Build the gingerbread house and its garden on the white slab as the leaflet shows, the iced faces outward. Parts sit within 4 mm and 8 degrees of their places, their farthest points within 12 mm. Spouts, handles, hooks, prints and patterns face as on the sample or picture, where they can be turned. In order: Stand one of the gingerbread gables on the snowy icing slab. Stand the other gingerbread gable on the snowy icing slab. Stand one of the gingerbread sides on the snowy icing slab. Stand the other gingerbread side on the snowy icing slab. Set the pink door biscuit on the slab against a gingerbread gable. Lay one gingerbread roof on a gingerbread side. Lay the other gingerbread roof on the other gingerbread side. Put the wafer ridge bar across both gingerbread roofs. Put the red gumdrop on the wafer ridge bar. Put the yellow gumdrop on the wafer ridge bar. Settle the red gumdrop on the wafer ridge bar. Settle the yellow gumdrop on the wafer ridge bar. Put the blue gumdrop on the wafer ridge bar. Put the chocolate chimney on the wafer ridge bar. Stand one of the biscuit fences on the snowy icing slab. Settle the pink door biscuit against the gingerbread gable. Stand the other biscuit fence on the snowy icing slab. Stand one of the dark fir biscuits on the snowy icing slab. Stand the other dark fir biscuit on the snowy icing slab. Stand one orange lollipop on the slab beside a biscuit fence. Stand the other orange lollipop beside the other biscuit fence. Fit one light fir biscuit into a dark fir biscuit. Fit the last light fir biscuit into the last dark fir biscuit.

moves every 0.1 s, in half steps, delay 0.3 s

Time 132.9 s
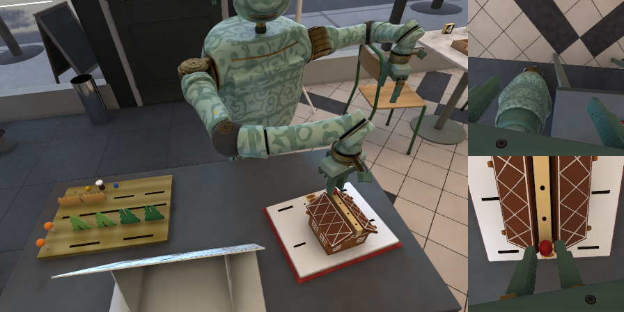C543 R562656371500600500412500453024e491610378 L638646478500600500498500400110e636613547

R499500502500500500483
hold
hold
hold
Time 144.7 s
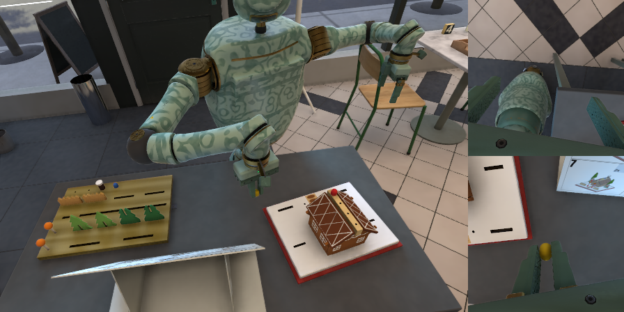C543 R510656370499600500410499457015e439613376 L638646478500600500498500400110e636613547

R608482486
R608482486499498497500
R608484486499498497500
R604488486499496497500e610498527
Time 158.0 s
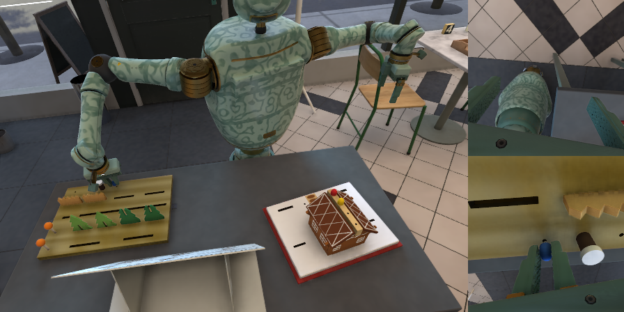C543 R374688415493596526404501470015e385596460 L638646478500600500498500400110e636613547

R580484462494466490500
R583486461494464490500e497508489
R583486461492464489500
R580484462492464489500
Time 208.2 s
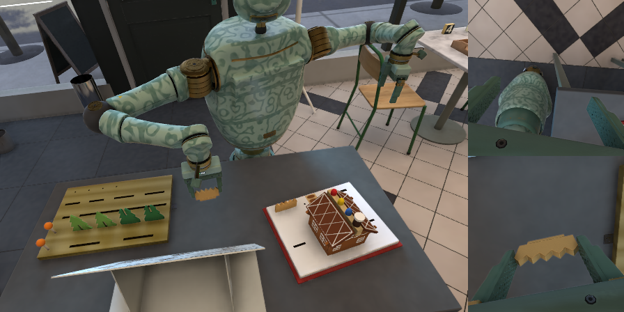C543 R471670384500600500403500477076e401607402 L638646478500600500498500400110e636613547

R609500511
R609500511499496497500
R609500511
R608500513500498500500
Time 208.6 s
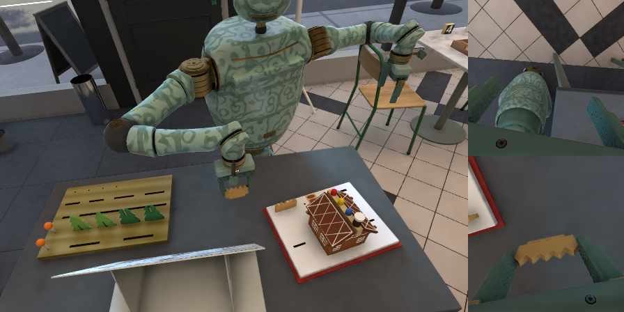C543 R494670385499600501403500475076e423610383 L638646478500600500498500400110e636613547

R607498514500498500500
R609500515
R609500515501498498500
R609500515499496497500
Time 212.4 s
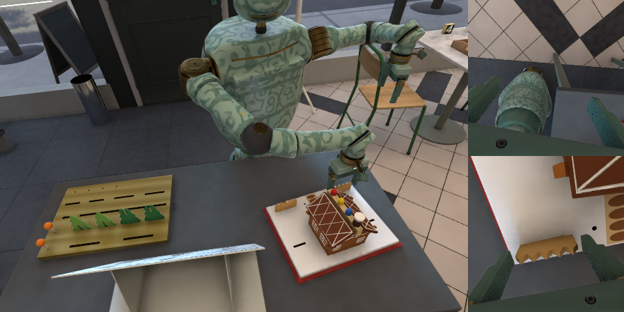C543 R581685398500600501405500469086e509622391 L638647478500600500498500400110e636613547

R404482485500504500500
R392490483e401494452
R389492484501504503500e401494461
R389494484501504503500e397494469
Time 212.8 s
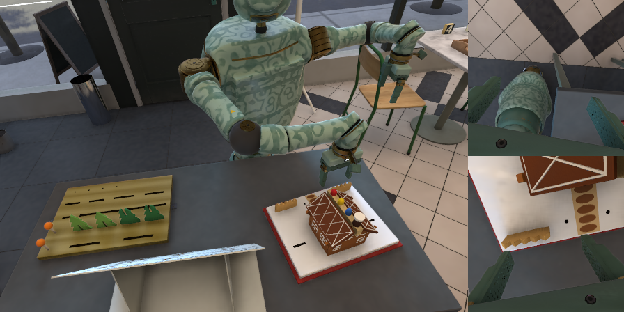C543 R573676397500600500405501469086e501615384 L638647478500600500498500400110e636613547

R387494483
R387494485501504503500
R388494485
R389494484499504502500
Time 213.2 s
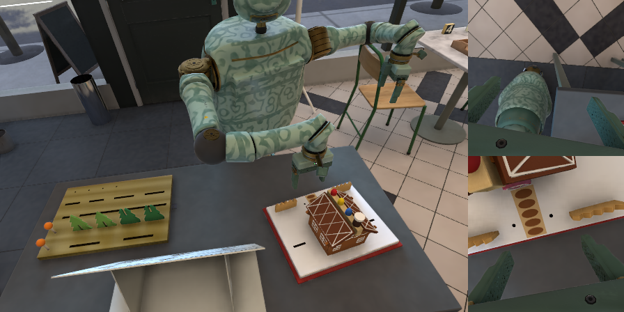C543 R547674392501600500404501472086e479613375 L638646478500600500498500400110e636613547

R389494484
R389494484502504501500
R389494484e383500530
R388494485501504503500
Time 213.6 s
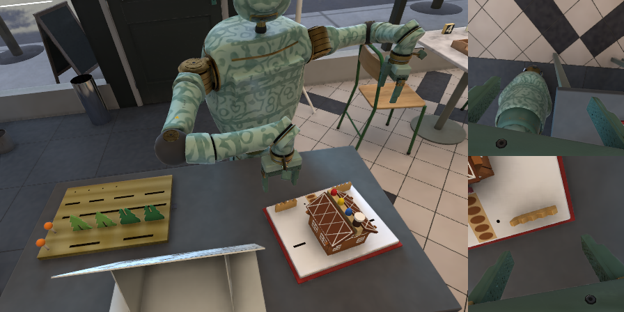C543 R523672389501600500403500474086e456611373 L638647478500600500498500400110e636613547

R388494485501504503465
R388492485
R388494485499504502500
R388494485499504502500
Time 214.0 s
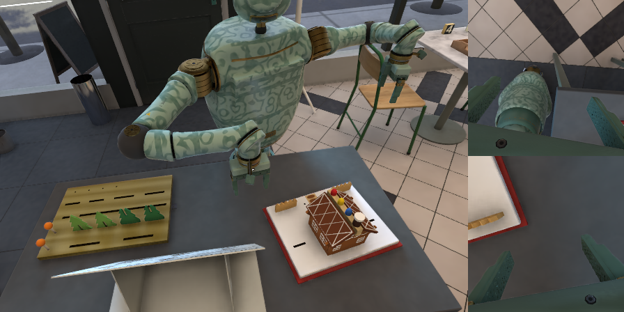C543 R500671386501600500403501477086e431610379 L638646478500600500498500400110e636613547

R386494486501504503500
R387494487
R387494487500504500500
R389492488500504500500
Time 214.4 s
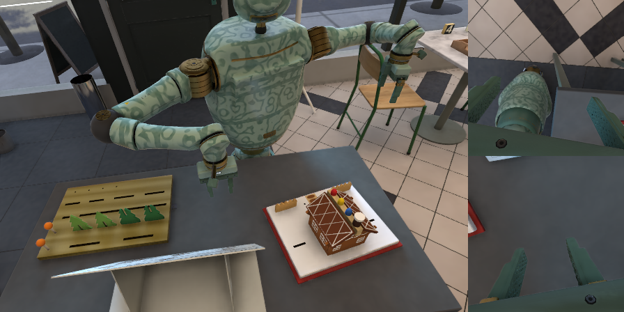C543 R477669382501600500402501479051e408608394 L638646478500600500498500400110e636613547

R387492487501504503500
R390492486
R390492486499504502500e474494577
R389492488e477500576
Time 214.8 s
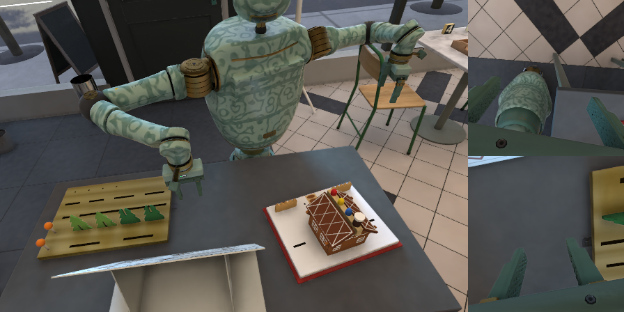C543 R453668380501600501402501482051e393604415 L638646478500600500498500400110e636613547

R391494489500504500500e485502564
R391494489e491498549
R391494489501504503500e493500539
R395498489e495502531
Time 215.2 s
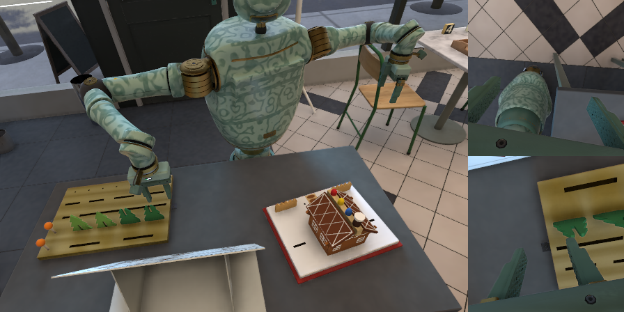C543 R429666377501600500401501484051e386603432 L638646478500600500498500400110e636613547

R406506490e497508523
R439520491500502500500
R473530495
R494522499
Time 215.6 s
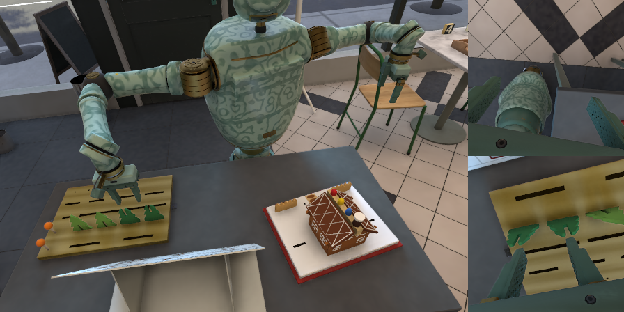C543 R407666374501600501401501486051e384603442 L638646478500600500498500400110e636613547

R500508500
R500500500499500502500
hold
R500502500
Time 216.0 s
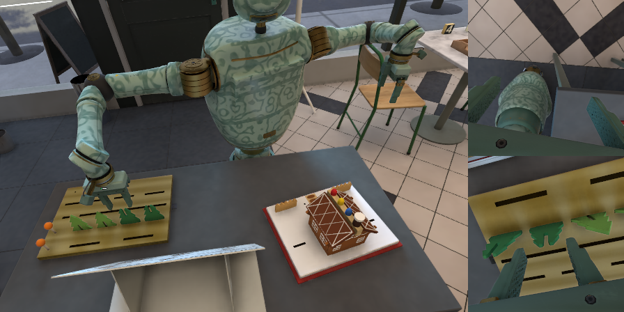C543 R401670374501600501401501487051e384604443 L638646478500600500498500400110e636613547

R500510500
R500520500
R500530500
R500534500
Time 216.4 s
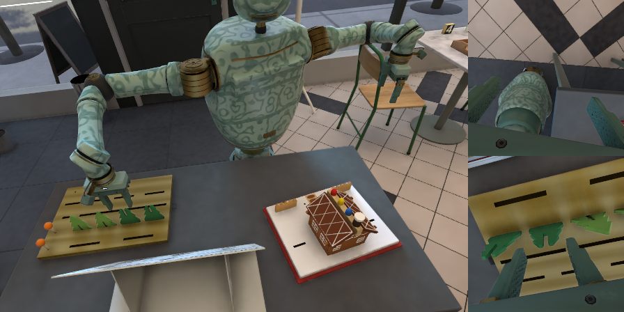C543 R401671374500600501401500487051e384604443 L638646478500600500498500400110e636613547

R500532500
R500526500e501508494
R499514502e500508500
Re500504500
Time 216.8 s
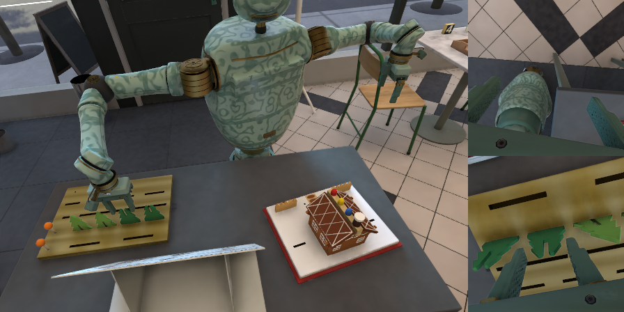C543 R401678373500600501401500487051e384605442 L638646478500600500498500400110e636613547

hold
hold
hold
R500500500500500500486
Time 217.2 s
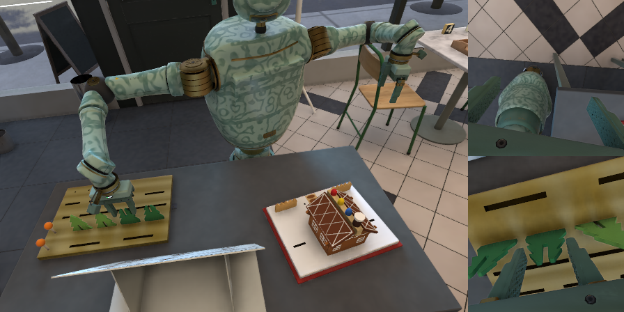C543 R401680374500600501401500487051e384606441 L638646478500600500498500400110e636613547

hold
hold
hold
hold
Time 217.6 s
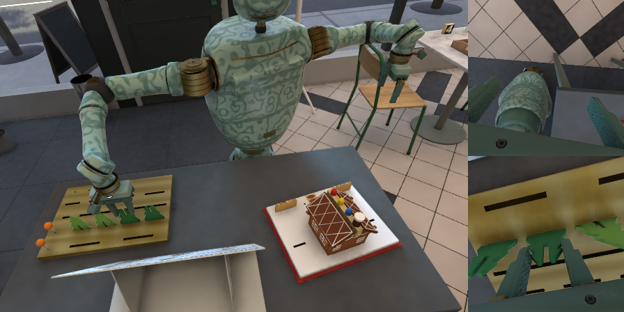C543 R401680374500600501401500487039e384606441 L638646478500600500498500400110e636613547

hold
R502484501
R502466501
R500450500
R500436500e499492511
R503416499e499490511
R513404497e501482498
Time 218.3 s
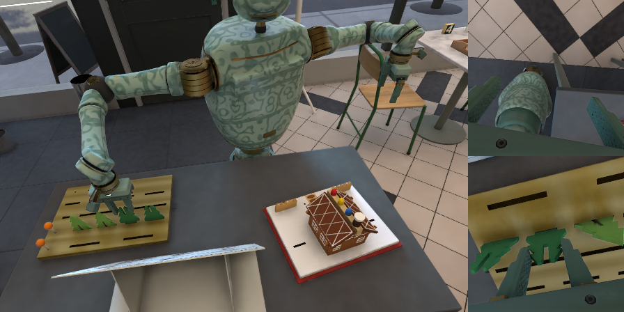C543 R401677374500600501401500487038e384605442 L638646478500600500498500400110e636613547

R541414494e503480481
R573438488500498500500
R597468482500496500500
R607494480500494500500
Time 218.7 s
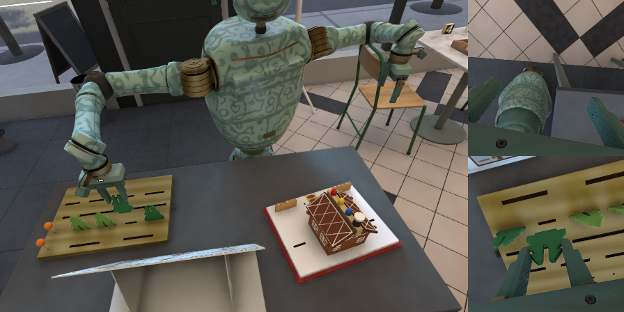C543 R402660373500600500401500487038e384602443 L638646478500600500498500400110e636613547

R609510480
R609516480501496498500
R608522481501496498500
R607526480500496500500
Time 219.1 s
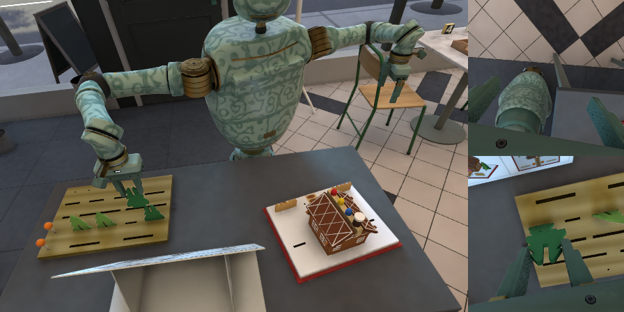C543 R418652370500600500401500485038e386599433 L638646478500600500498500400110e636613547

R607528480498496499500
R605526480499494497500
R604526481
R606524482500496500500e566522419
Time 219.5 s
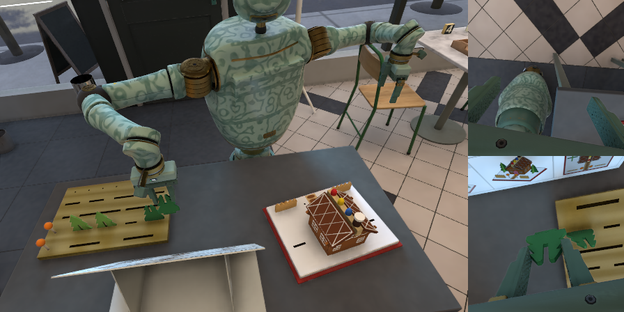C543 R444657366499600501402499482038e392602416 L638646478500600500498500400110e636613547

R608520481500496500500
R608512481498496499500
R608510481498496499500
R607506480499494497500
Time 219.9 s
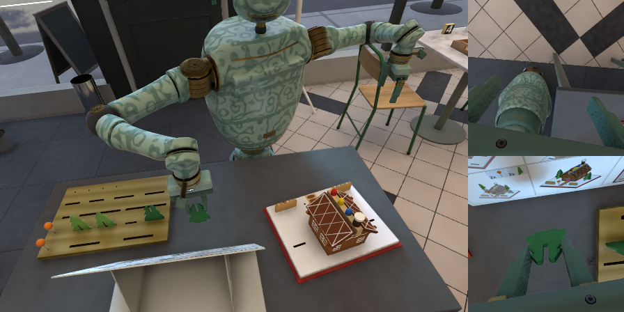C543 R467663362499600501402500478038e405608398 L638646478500600500498500400110e636613547

R608504481
R608502481498496499500
R608500481500496500500
R609500480500494500500
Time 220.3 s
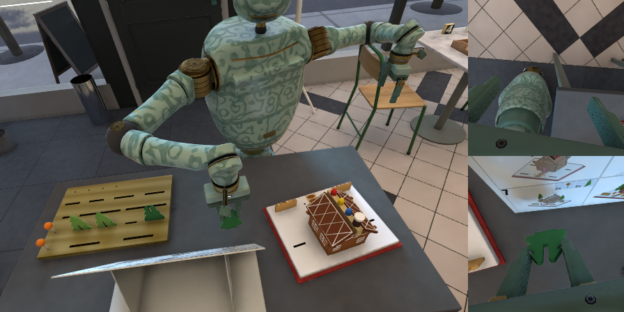C543 R490665358499600501403500475038e423612383 L638646478500600500498500400110e636613547

R608500479498494499500
R605504480
R599514483499496497500
R586526486
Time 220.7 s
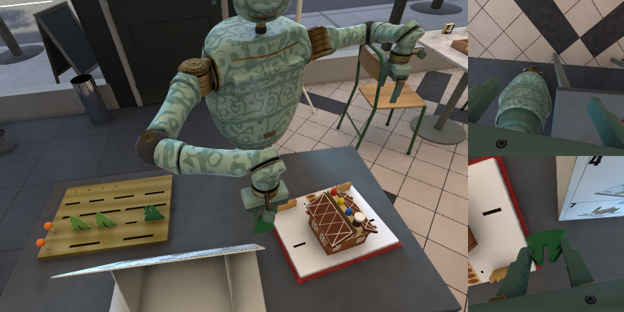C543 R514666353499600501404499472038e446613375 L638646478500600500498500400110e636613547

R553536489498498499500
R520538492498498499500
R502524496
hold
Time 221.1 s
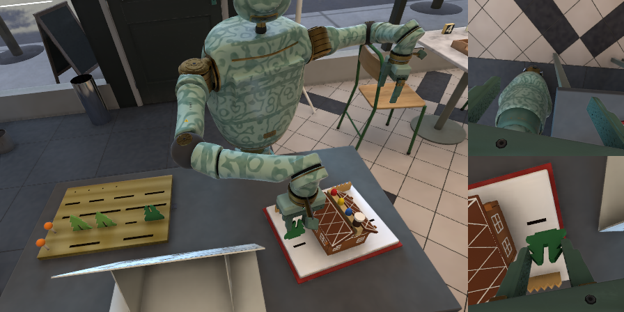C543 R535669350499600501405500469038e467615373 L638647478500600500498500400110e636613547

R498500499
hold
hold
hold
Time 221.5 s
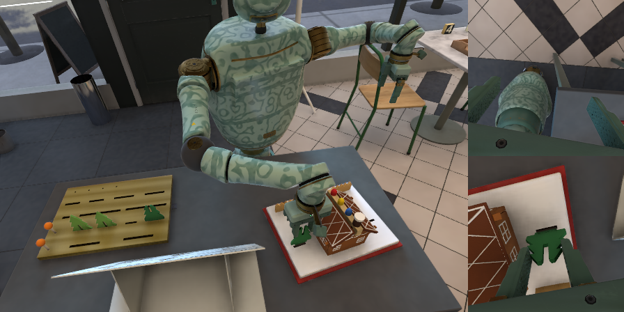C543 R538674349500600501405500468038e471618374 L638646478500600500498500400110e636613547

hold
R497498501
hold
hold
hold
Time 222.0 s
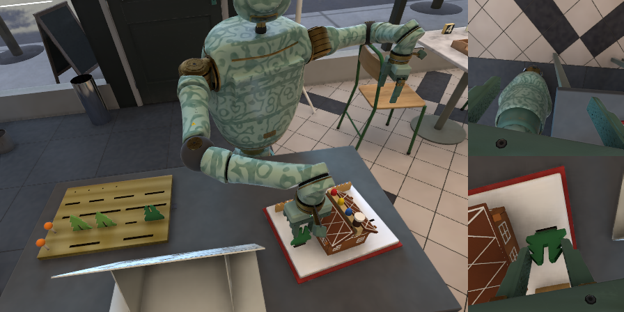C543 R538674349500600501405500468038e470618374 L638646478500600500498500400110e636613547

R499508502
R499518502
R500520500
R500518500
R499518502
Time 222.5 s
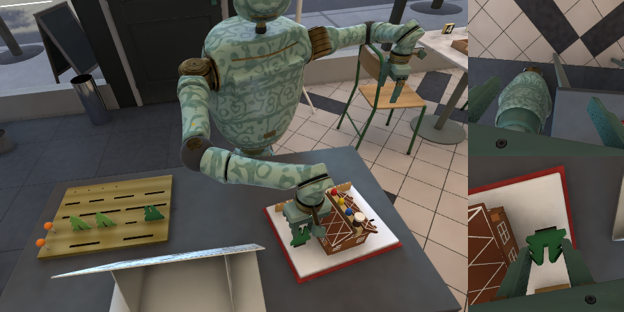C543 R538675349500600501405500468038e470618374 L638646478500600500498500400110e636613547

R499518502
R498516499
R498512499
hold
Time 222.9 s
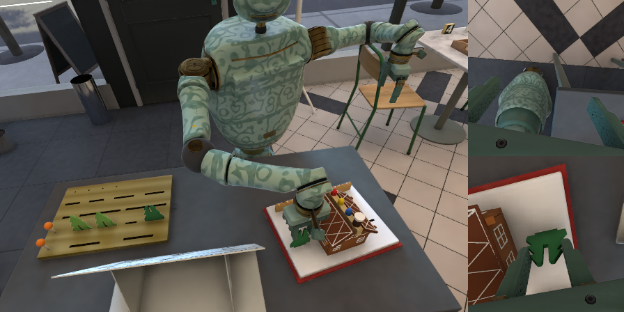C543 R538679349500600500405500468039e470620374 L638646478500600500498500400110e636613547

hold
R499512502
R499516502
R499518502
R497518501
R497518501
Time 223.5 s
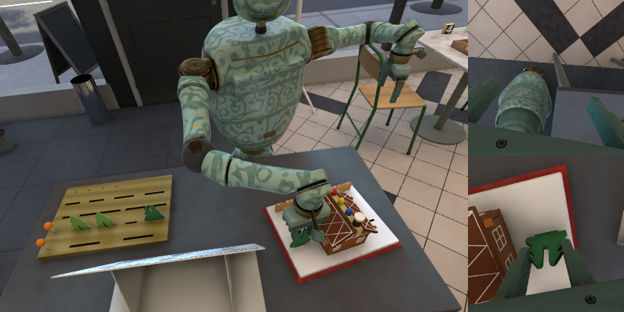C543 R538680349500600500405500468039e470621375 L638646478500600500498500400110e636613547

hold
hold
hold
R499512502502500501510
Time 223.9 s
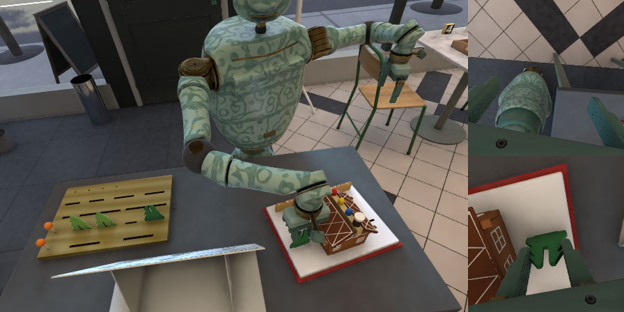C543 R538681349500600500405500468039e470622375 L638646478500600500498500400110e636613547

hold
hold
hold
hold
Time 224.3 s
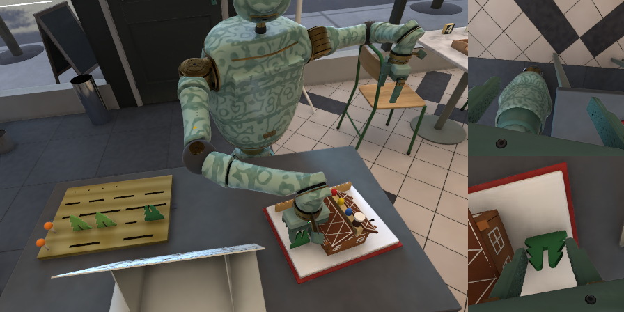C543 R538682349500600501405500468049e471622375 L638647478500600500498500400110e636613547

hold
hold
R498478499
R498458499
R499442502
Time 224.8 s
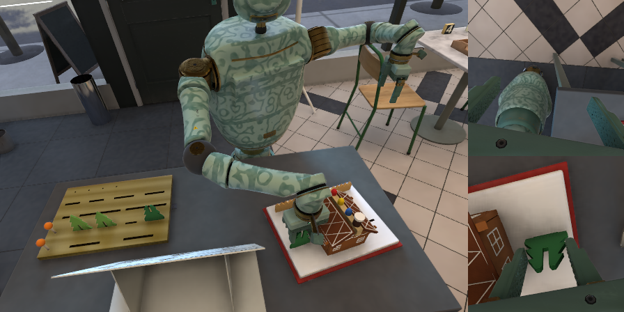C543 R538682349500600501405500468049e471623375 L638646478500600500498500400110e636613547

R499434502
R500418500
R500404500
R499400502
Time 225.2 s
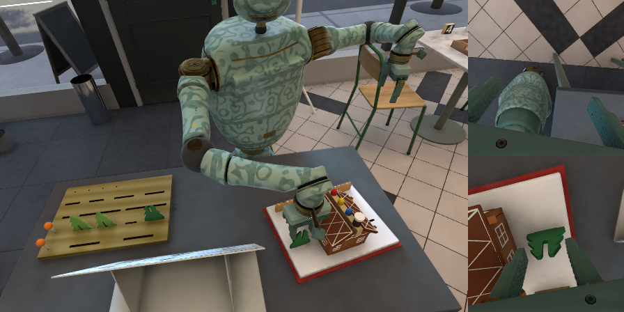C543 R538675349500600501405500468049e470618374 L638646478500600500498500400110e636613547

R499406502
R499428502
R501450503
R500474500
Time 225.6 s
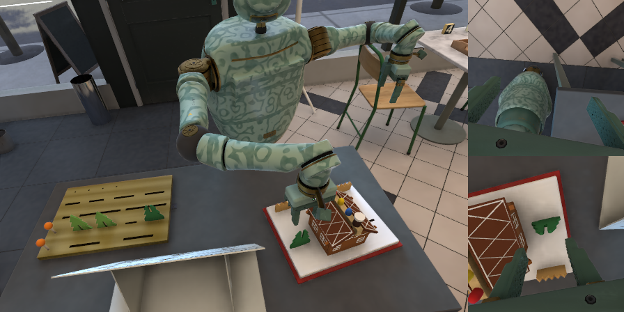C543 R538655349500600501405500468049e470607373 L638646478500600500498500400110e636613547

hold
hold
hold
R499500502
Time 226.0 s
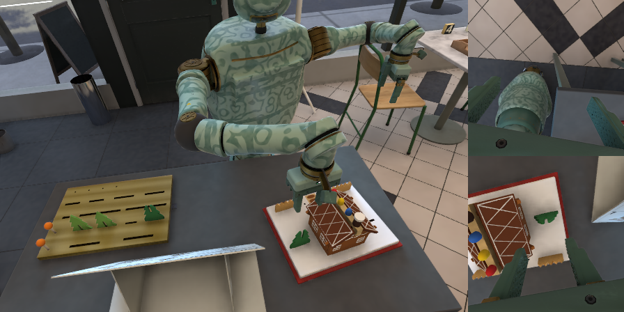C543 R538644349500600501405500468049e471599373 L638646478500600500498500400110e636613547

B500500501
B504499511
B510497527
B516496543
B519496550
